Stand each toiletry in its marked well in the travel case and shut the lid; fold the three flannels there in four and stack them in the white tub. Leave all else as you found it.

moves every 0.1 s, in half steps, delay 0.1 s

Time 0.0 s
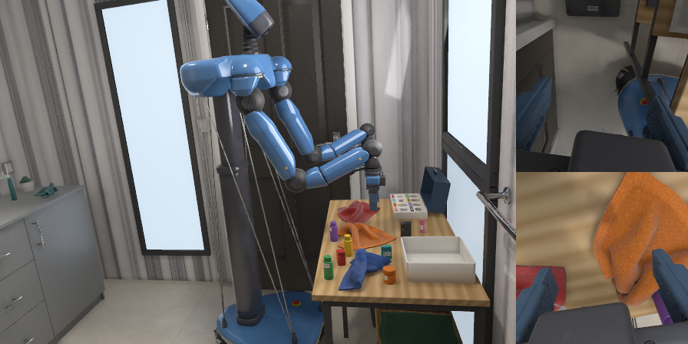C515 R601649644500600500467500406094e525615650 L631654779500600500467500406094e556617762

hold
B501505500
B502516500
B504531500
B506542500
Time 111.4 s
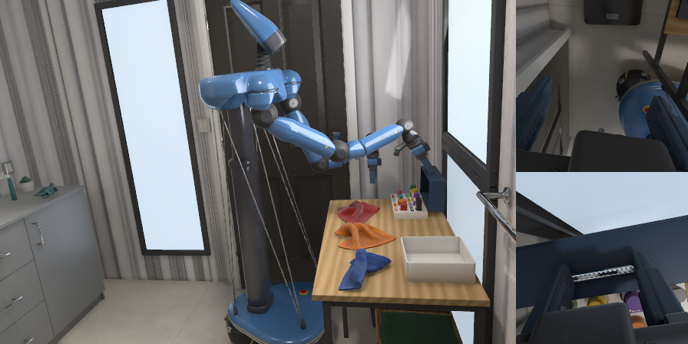C515 R678634696546588488476500403060e575600690 L644672804500600500467500406094e569634787

R471498509498500494500
R470500507498500494500
R470500507498500494500
R470502507498502494500
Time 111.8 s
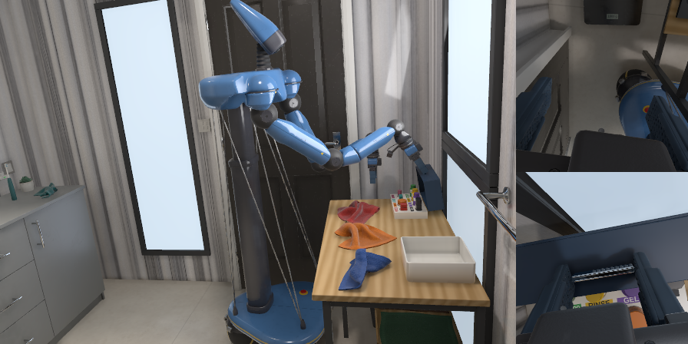C515 R672633697550586488476500403060e568609691 L644672804500600500467500406094e569634787

R471504509499502496500
R471504509499500496500
R473506508498500494500
R479504506
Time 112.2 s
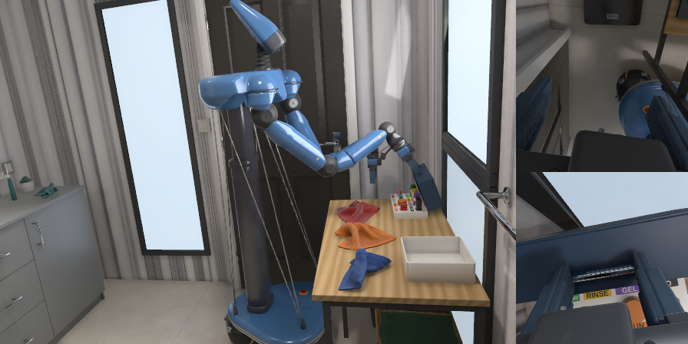C515 R666634699554583487476500403060e562615692 L644672804500600500467500406094e569634787

R482504504499500498500
hold
hold
hold
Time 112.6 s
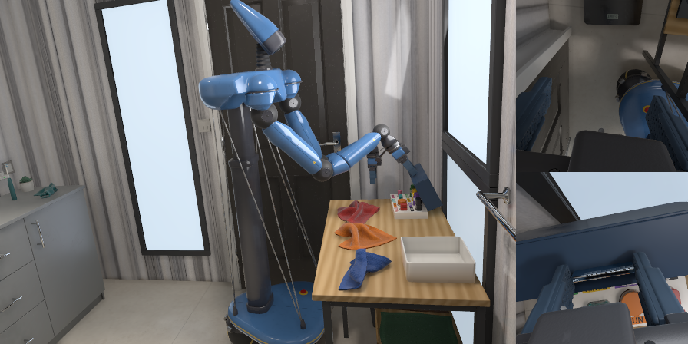C515 R662634700556581486476500403060e558619692 L644672804500600500467500406094e569634787

R493502503499502498500
R485506506
R475510507499500496500
R469512509498500494500
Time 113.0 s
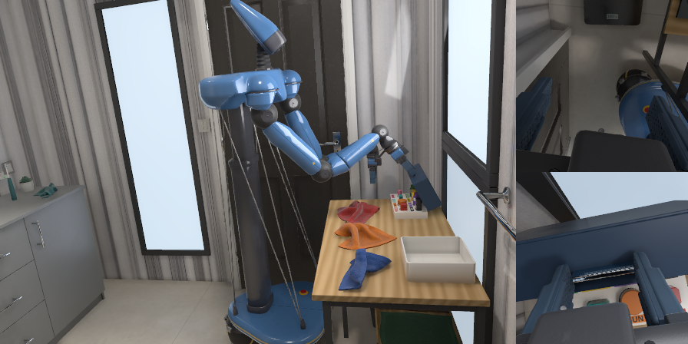C515 R661635700557581486475500403060e556620692 L644672804500600500467500406094e569634787

R469516509497500493500
R469516509497500493500
R469518509497500493500
R471520509497500493500
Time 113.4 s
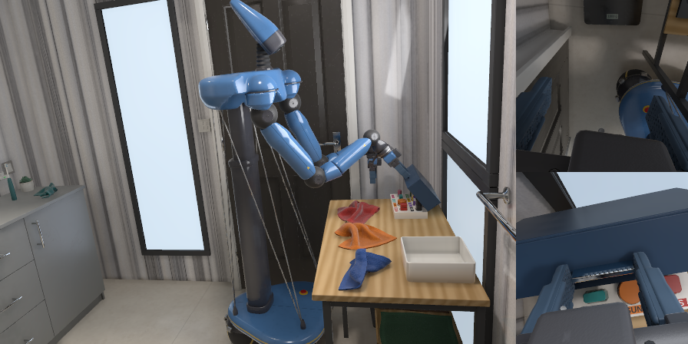C515 R654638702562577485476500403060e547626692 L644672804500600500467500406094e569634787

R473522508498500494500
R473522508500500494500
R475524507499500492500
R477526507497500493500
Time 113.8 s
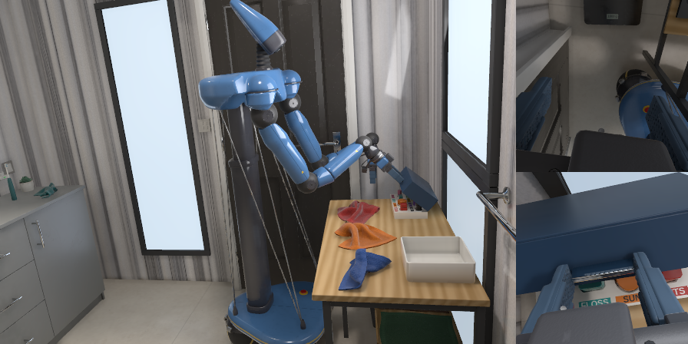C515 R648643703566573483476500403060e539631691 L644672804500600500467500406094e569634787

R478526508497500493500
R479528508499500492500
R481528507499500492500
R483530506497500493500
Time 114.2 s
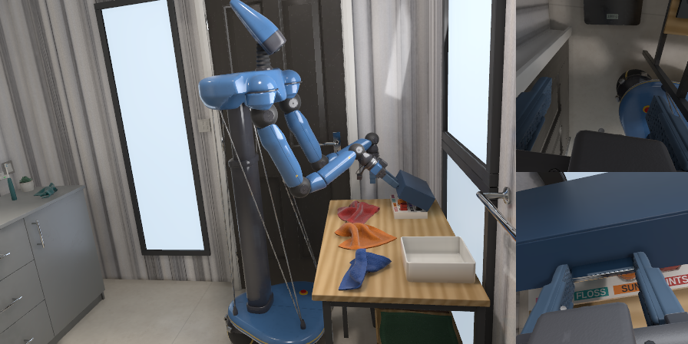C515 R642648705571569482476500403060e530635689 L644672804500600500467500406094e569634787

R483532506497500493500
R485532506500500494500
R489530504500500494500
R491528503498500494500
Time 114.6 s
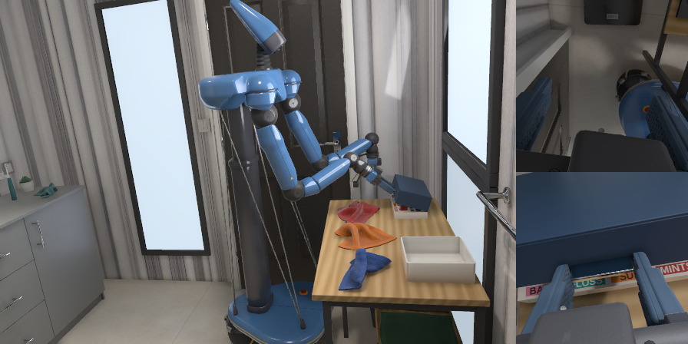C515 R639655706575564481476500403060e523637688 L644672804500600500467500406094e569634787

R493522503498500494500
R495518504
R497514503499500498500
R497514503499500496500
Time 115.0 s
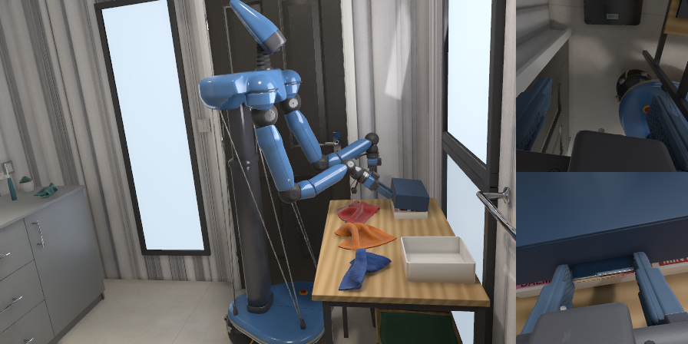C515 R637660706577560481476500403060e519638687 L644672804500600500467500406094e569634787

R497516503
R497516503499500498500
R499512503
R499508503499500498500
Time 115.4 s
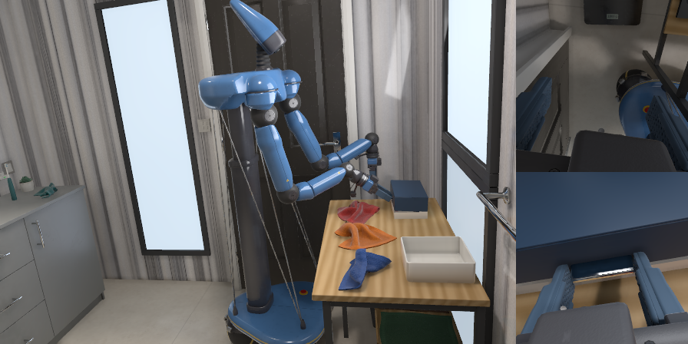C515 R636664706579558480476500403060e517639686 L644672804500600500467500406094e569634787

hold
R501506502
hold
hold
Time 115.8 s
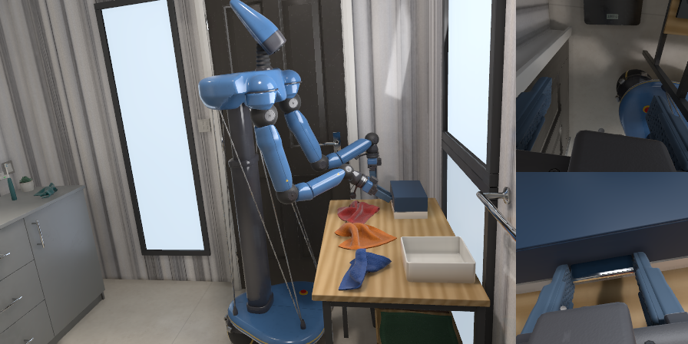C515 R636664706580557480476500403060e516639686 L644672804500600500467500406094e569634787

R501504502501500502504
R501506502
R501508502
hold
R501508502
R501510502
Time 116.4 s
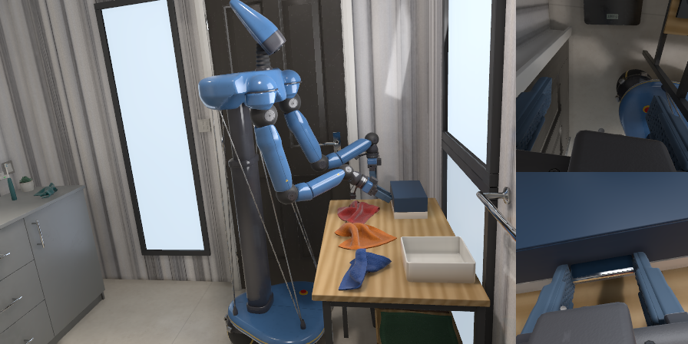C515 R636665706580556480476500403060e516639686 L644672804500600500467500406094e569634787

R503510501501500504500
R503510501
hold
hold
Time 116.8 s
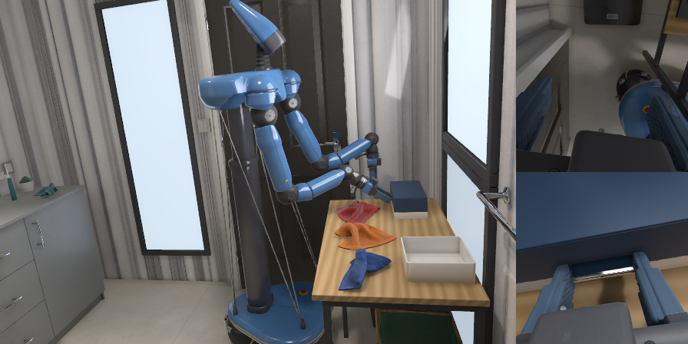C515 R636665706580557480476500403060e516639686 L644672804500600500467500406094e569634787

R503506501
hold
R501504502
R501502502
R501500502
R501498502
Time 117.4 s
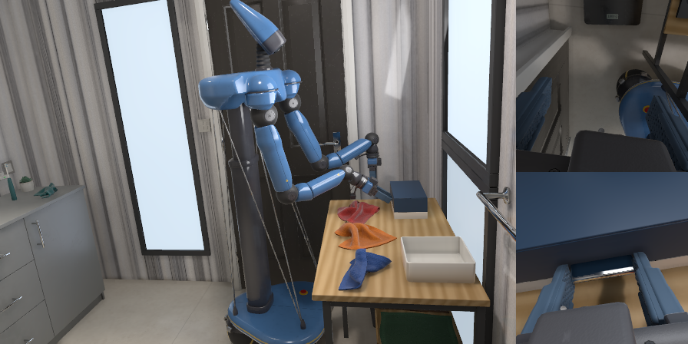C515 R636665706580557480476500403060e516639686 L644672804500600500467500406094e569634787

hold
hold
R501498502500500500516
hold
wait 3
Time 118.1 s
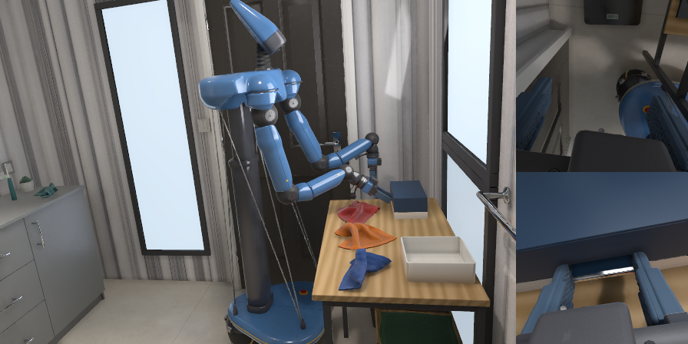C515 R636665706579557480476500403060e516639686 L644672804500600500467500406094e569634787

hold
hold
hold
hold
R490494502501500502500
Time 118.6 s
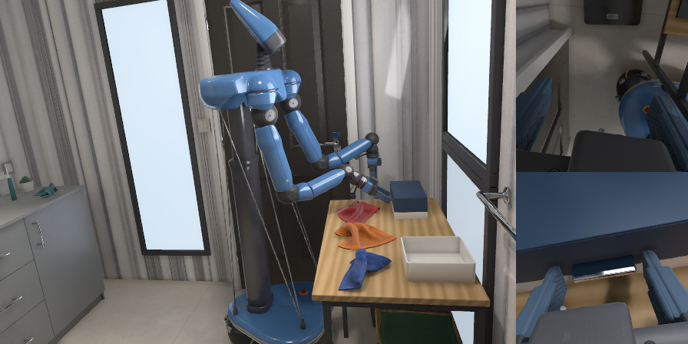C515 R636665707579557480476500403076e517639686 L644672804500600500467500406094e569634787

R481486505501500504495
R476478505503502509500
R476474505504504516494
R481474505507506523500
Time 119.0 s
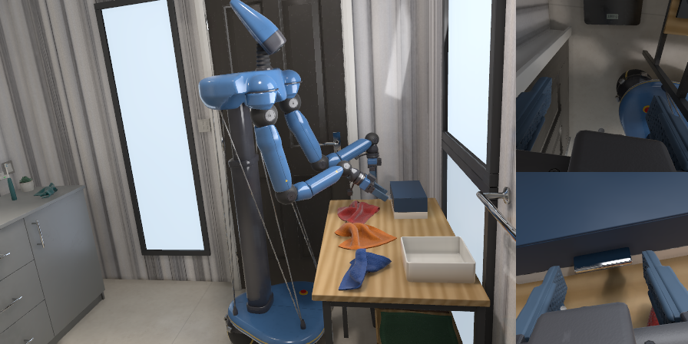C515 R632662707576562480475501403076e515639686 L644672804500600500467500406094e569634787

R484476504509506531500
R488474502510506533494
R488474502510506533500
R486476503510506533496
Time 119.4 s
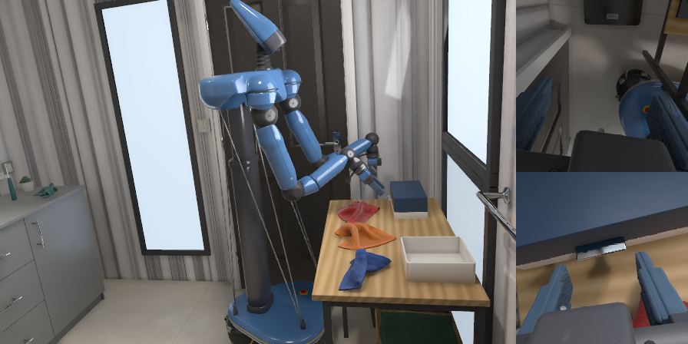C515 R628656708560578482470501405064e523637688 L644672804500600500467500406094e569634787

R486476503507504531500
R490480502507504523500
R492486501504504516500
R496492500502502510500
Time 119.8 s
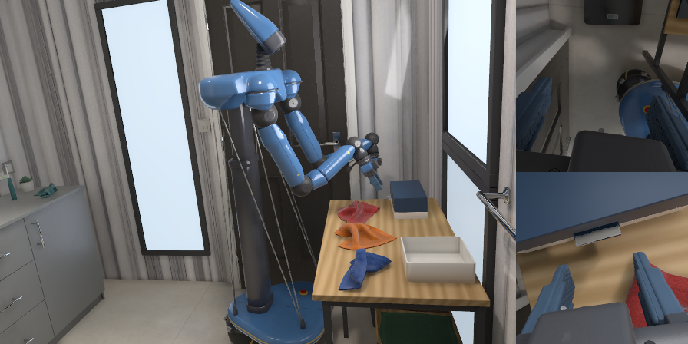C515 R626651709542590486467500406060e533634691 L644672804500600500467500406094e569634787

R498498501501500504500
R500500500
hold
R500498500 L500498500
R500490500e500492500 L500490500e500490500
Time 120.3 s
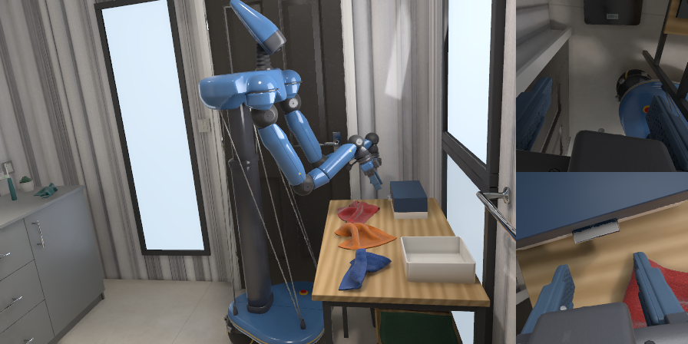C515 R625651709539591486467500406060e535633692 L644672804500600500467500406094e569634787

R500474500e500474500 L500474500e500474500
R500458500e500462500 L500458500e500462500
R498450501e503458501 L498450501e503458501
R498450501e503458501 L498450501e503458501
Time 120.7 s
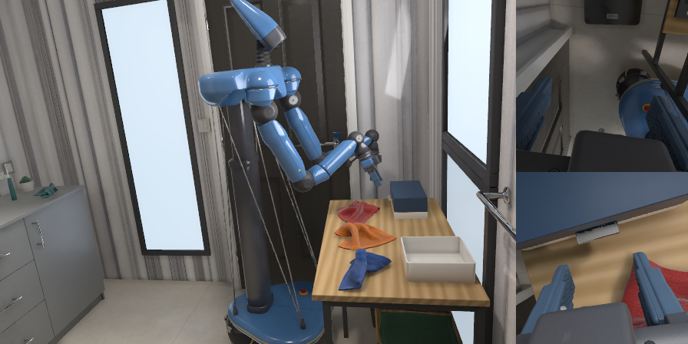C515 R625645709539591486467500406060e535628692 L644666804500600500467500406094e569629787

R500458500e500458500 L500458500e500458500
R500472500e495462498 L500472500e497460499
R500488500e495478498 Le497478499
hold
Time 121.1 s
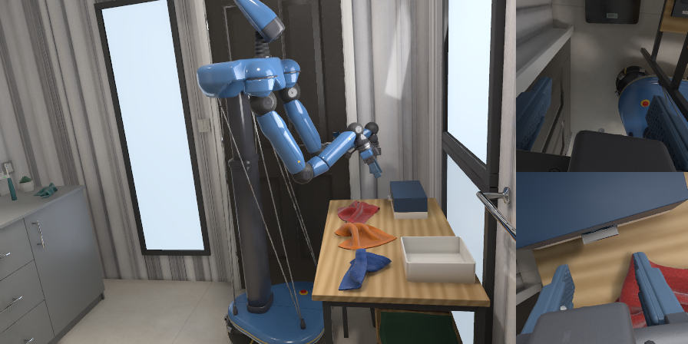C515 R625636709539591486467500406060e535618692 L644657804500600500467500406094e569620787

hold
hold
hold
hold
B500494500
